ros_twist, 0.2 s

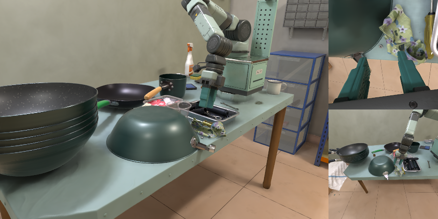R 552 183 821, 30 3 -95, -95 -10 -30, 45. Camera 1301 689 1110, -67 -66 -33, -70 71 2

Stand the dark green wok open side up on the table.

twist: {linear: {x: 0.101, y: 0.147, z: 0.011}, angular: {x: 0.06, y: -0.32, z: 0.69}}
gripper: {position: 0.045}
